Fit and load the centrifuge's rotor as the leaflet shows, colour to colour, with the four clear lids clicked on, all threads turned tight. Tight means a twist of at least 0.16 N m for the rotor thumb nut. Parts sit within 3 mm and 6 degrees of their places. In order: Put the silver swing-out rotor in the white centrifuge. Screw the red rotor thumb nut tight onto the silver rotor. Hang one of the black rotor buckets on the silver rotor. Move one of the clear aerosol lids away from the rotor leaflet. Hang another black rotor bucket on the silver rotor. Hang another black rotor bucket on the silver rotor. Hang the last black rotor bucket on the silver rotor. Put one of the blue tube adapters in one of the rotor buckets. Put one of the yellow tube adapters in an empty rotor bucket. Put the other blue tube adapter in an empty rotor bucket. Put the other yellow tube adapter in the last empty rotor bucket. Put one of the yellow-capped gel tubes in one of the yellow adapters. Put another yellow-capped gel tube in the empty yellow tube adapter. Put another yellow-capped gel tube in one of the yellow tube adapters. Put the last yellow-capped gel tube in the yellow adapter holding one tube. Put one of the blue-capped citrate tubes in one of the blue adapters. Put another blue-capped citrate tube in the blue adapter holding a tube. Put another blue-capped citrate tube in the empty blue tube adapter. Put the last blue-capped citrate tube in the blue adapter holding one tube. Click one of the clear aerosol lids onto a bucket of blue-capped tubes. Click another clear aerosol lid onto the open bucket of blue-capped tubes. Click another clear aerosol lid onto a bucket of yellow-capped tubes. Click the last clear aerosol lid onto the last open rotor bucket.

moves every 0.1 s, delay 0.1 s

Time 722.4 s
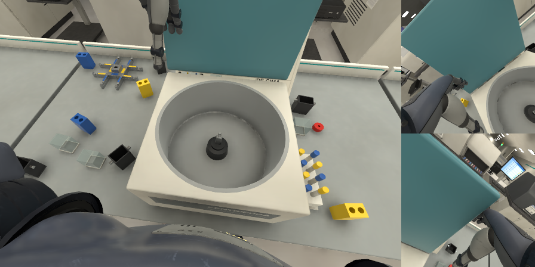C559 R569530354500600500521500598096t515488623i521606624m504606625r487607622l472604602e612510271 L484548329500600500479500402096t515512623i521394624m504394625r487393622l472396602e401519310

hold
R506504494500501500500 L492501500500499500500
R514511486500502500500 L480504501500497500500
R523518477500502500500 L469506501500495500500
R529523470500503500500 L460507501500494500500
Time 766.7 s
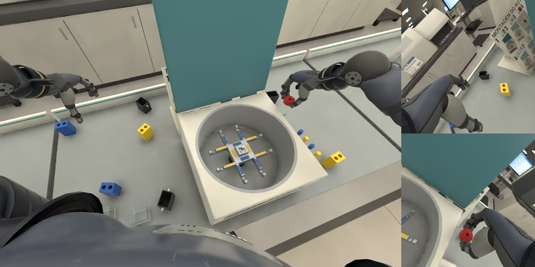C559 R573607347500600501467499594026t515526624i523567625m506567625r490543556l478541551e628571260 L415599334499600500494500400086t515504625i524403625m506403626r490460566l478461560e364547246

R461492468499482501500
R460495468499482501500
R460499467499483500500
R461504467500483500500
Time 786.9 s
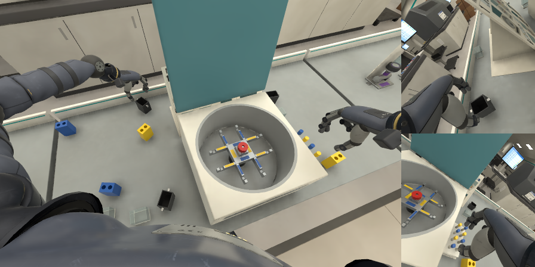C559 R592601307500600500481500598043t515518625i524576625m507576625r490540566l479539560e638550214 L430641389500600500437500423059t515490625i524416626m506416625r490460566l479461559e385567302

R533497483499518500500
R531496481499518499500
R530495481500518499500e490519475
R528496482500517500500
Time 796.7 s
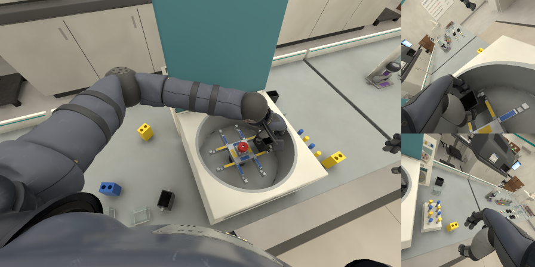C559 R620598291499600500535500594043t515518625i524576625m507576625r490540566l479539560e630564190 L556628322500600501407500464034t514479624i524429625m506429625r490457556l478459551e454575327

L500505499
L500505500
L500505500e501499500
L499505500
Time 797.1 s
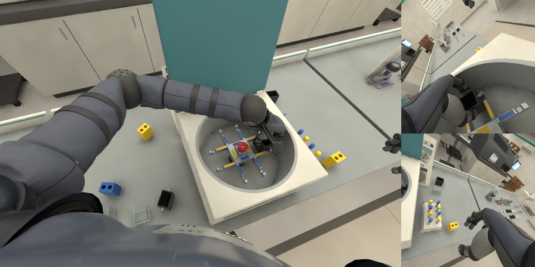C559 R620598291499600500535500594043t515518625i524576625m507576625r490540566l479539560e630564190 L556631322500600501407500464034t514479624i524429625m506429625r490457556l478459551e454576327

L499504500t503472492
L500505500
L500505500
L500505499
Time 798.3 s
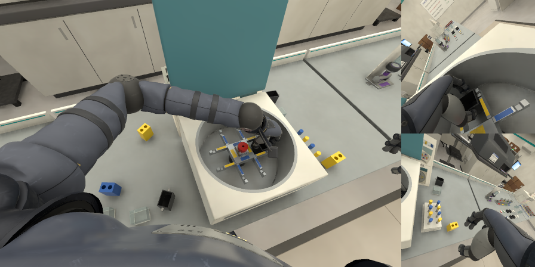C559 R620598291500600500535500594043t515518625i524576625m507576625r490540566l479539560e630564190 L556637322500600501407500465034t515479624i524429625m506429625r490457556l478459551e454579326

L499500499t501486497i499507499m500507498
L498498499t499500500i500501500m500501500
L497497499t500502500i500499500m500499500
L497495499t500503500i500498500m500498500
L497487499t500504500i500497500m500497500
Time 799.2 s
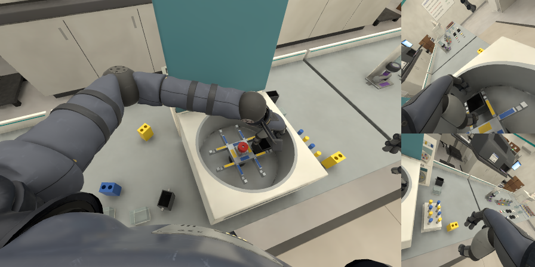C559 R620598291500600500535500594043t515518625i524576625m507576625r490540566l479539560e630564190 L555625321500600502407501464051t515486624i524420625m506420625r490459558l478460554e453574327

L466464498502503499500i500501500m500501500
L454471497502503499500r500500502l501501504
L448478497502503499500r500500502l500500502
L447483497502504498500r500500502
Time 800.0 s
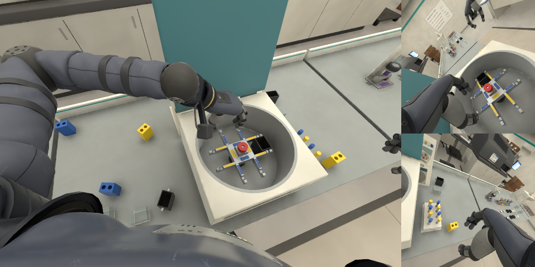C559 R620598291499600500535500594043t515518625i524576625m507576625r490540566l479539560e630564190 L516604320505599509404507474051t515486624i524420625m506421625r490460565l478461560e414560324

L445491504502503498500e439490459
L446494505502503498500e443489453
L446494506502502498500
L446495507502501499500
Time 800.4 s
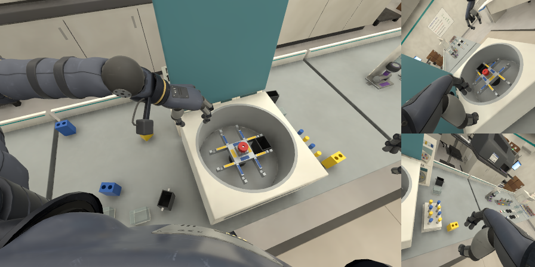C559 R620598291499600500535500594043t515518625i524576625m507576625r490540566l479539560e630564190 L492600322509599513403512478051t515486624i524420625m506421625r490460566l478461560e387555306

L446497509503501499500
L446498511503501498500
L446499512502501498500
L446499512502500498500
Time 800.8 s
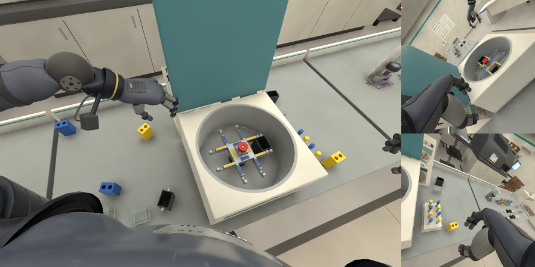C559 R620598291499600500535500594043t515518625i524576625m507576625r490540566l479539560e630564190 L468598326512598517403516480051t515486624i524420625m506421625r490460566l478461560e370552281

L446499511503499498500
L446499510503498499500
L446499509502497499500e494497462
L446498508503495498500e497500463
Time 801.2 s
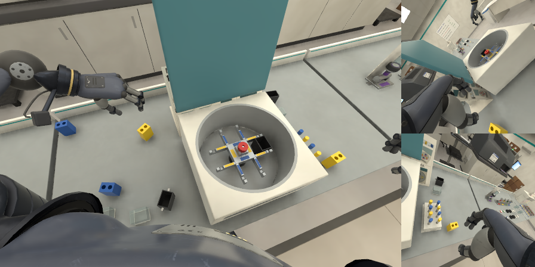C559 R620598291499600500535500594043t515518625i524576625m507576625r490540566l479539560e630564190 L445598331515597521404519478051t515486624i524420625m506421625r490460566l478461560e364548260

L446497507503494498500
L445497505503492498500
L445497505503491498500
L446498504503490499500
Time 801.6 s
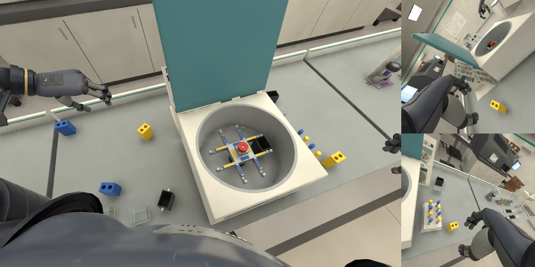C559 R620598291499600500535500594043t515518625i524576625m507576625r490540566l479539560e630564190 L421597334516595527408525469051t515486624i524420625m506421625r490460566l478461560e364548244

L447499504503490499500
L447505503503490499500
L451513503503490499500
L465526502502493499500
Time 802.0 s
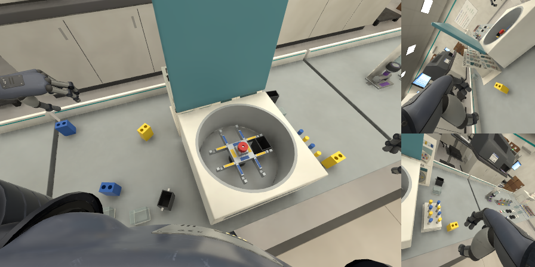C559 R620598291499600500535500594043t515518625i524576625m507576625r490540566l479539560e630564190 L397598336514593534415528457051t515486624i524420625m506421625r490460566l478461560e365549235

L481536501501496500500
L493534501
L499525500
L501512500
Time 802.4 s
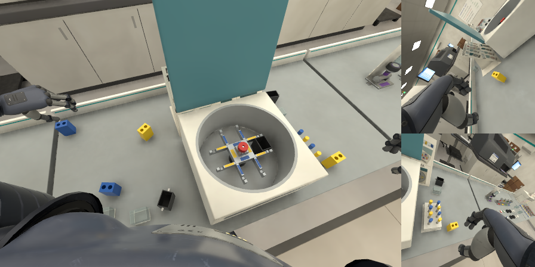C559 R620598291500600500535500594043t515518625i524576625m507576625r490540566l479539560e630564190 L390611336513592536417530453051t515486624i524420625m506421625r490460566l478461560e365552234

L500503500
L500500500
hold
B500500499
L500500500 B500500491
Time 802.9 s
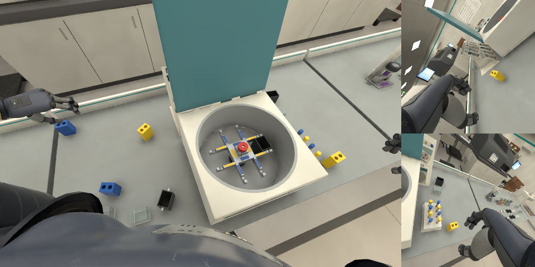C559 R620598291500600500535500594043t515518625i524576625m507576625r490540566l479539560e630564190 L390613336512593536417530453051t515486624i524420625m506421625r490460566l478461560e365553235

B500500475
R501500499 L501500500 B500500458
L502499501 B500500445
R502501499500501500500 L502499501 B500500437
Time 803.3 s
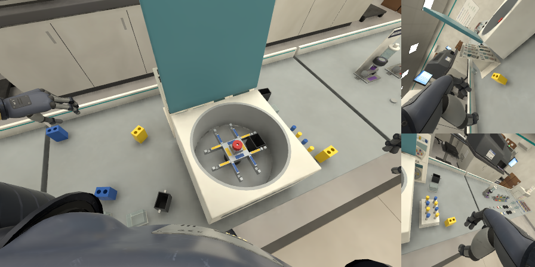C559 R620598291500600500535500594043t515518625i524576625m507576625r490540566l479539560e629564187 L390613336513592536417530453051t515486624i524420625m506421625r490460566l478461560e365553238

R501500499 B500500433
B500500436
B500500444
B500500456
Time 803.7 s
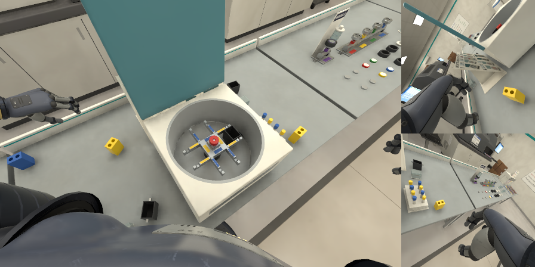C559 R620598290500600500536500593043t515518625i524576625m507576625r490540566l479539560e630564190 L390613337512593536417529453051t515486624i524420625m506421625r490460566l478461560e365553235

B500500472
R499500501 L499500499 B500500489
R498500502 L498500499
hold
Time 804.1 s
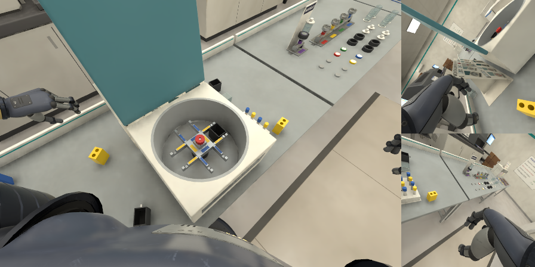C559 R620598291500600500536500593043t515518625i524576625m507576625r490540566l479539560e630564190 L390613336512593536417529453051t515486624i524420625m506421625r490460566l478461560e364553235

R500500500
hold
hold
R500502500 L500502500
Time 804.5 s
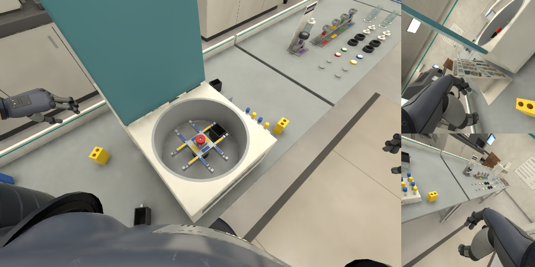C559 R620598291500600500536500593043t515518625i524576625m507576625r490540566l479539560e630564190 L390613336512593536417529453051t515486624i524420625m506421625r490460566l478461560e365553235

R500509500e500509500 L500509500e500509500
R499517500e500518500 L500517500e500518500
R500523500e500521500 L500523500e500522500
R500524500e500521500 L500524500e500522501
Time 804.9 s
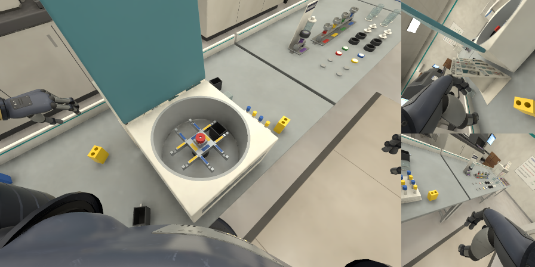C559 R620599291500600500536500593043t515518625i524576625m507576625r490540566l479539560e630564190 L390614336512593536417529453051t515486624i524420625m506421625r490460566l478461560e365553235

R500521500e500523500 L500521500e500522500
R500514500e500520501 L500515500e500519499
R500506500e500511501
Re500503501
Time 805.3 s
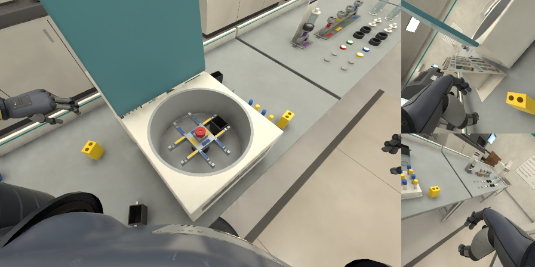C559 R620598291500600500536500593043t515518625i524576625m507576625r490540566l479539560e630564190 L390613336512593536417529453051t515486624i524420625m506421625r490460566l478461560e365553235

hold
hold
hold
L499503514t500508500i500492500m500491500
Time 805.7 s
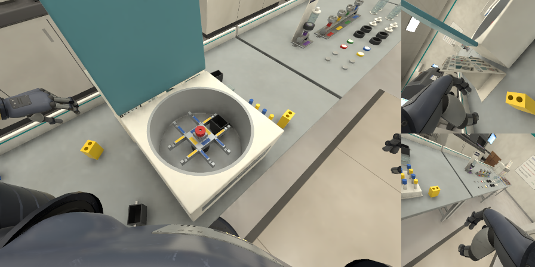C559 R620598291500600500536500593043t515518625i524576625m507576625r490540566l479539560e630564191 L390613336512593536417529453051t515486624i524420625m506421625r490460566l478461560e365553235

L498505529501499500500t500516500i500485500m500484500
L497507541502499500500t500514500
L497509548502499499500
L500510551503500500500
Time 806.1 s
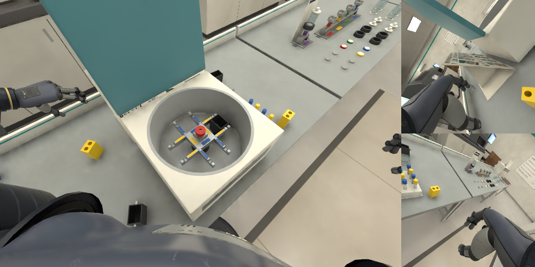C559 R620598291500600500536500593043t515518625i524576625m507576625r490540566l479539560e630564191 L389615350513592538418531452079t515500624i524406625m506406625r490460566l478461560e364554246

L503509549503500500500i500499500
L505506533502501500500
L505503516
L504502507
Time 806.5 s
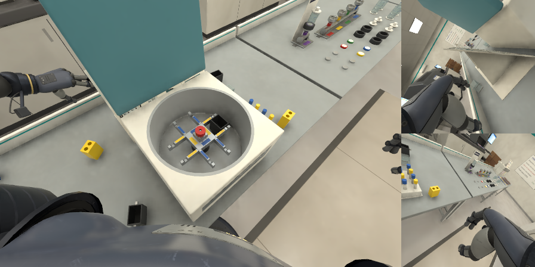C559 R620598291500600500536500593043t515518625i524576625m507576625r490540566l479539560e630564190 L390619367513591540417532454082t515502624i524405625m506405625r490460566l478461560e365553266

L503501506501501501500
L503501507
L504503508501501500500
L505503508501501499500e503501509
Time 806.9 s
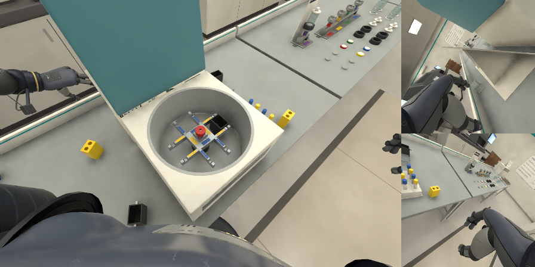C559 R620598291500600500536500593043t515518625i524576625m507576625r490540566l479539560e630564191 L392619371513590541417532455082t515502624i524405625m506405625r490460566l478461560e367552270

L504502507e503504508
L504503506500501500500e503506507
R500500500e499498500 L504502507501501500500e503506506
L504502507501501500500e503506507
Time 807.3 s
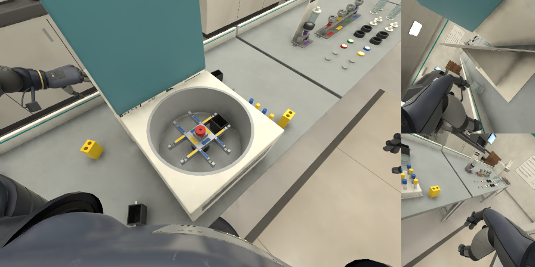C559 R620598291500600500536500593043t515518625i524576625m507576625r490540566l479539560e630564191 L394620374515590541416533457082t515502624i524405625m506405625r490460566l478461560e368553274

L505504509500502500500
L516506520501504499500
L529511531503507499500e516521532
L537516535503507500500e520528533
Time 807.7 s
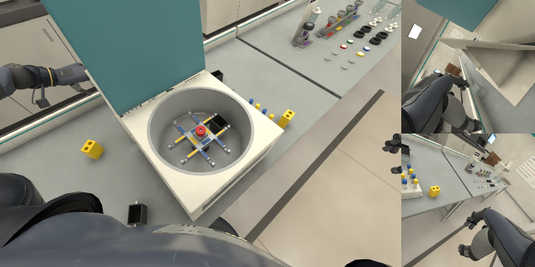C558 R620598291500600500536500593043t515518625i524576625m507576625r490540566l479539560e630564191 L399623381517589542414535462082t515502624i524405625m506405625r490460566l478461560e370557280

L538518533503504499500e522531530
L536517530503501499500e522530523
L532517525503498499500e520528516
L525514519503497499500e516524511
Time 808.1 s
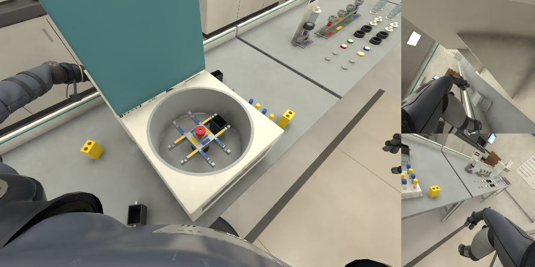C559 R620598291500600500536500593043t515518625i524576625m507576625r490540566l479539560e630563190 L415630395521587544413537468082t515502624i524405625m506405625r490460566l478461560e380570293

L518510513503498500500e512518507
L510506507e507510502
L503503502501499500500e503506501
hold
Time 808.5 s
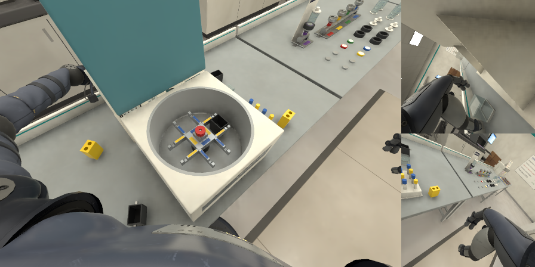C559 R620598291500600500536500593043t515518625i524576625m507576625r490540566l479539560e630564190 L422634400520586548414539466082t515502624i524405625m506405625r490460566l478461560e385578297

hold
L500500500
hold
L500501501
L502511505
L505523511e521520512
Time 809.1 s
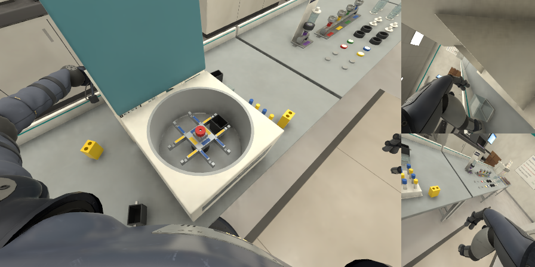C559 R620598291500600500536500593043t515518625i524576625m507576625r490540566l479539560e630564190 L422635400520585548414539466082t515502624i524405625m506405625r490460566l478461560e386579297

L506526512499500500500
L504520510
L502510506500500500500
L501504502
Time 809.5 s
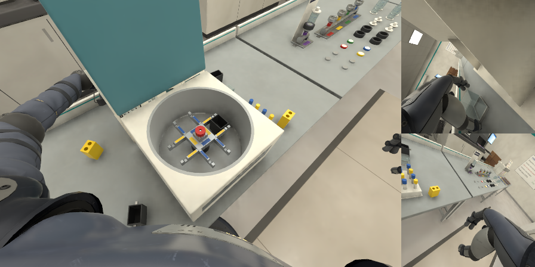C559 R620598291500600500536500593043t515518625i524576625m507576625r490540566l479539560e630564190 L423644404520586547414539466082t515502624i524405625m506405625r490460566l478461560e395586302

hold
hold
hold
L499500500t500492500i500508500m500508500
Lt500488500i500513500m500512500
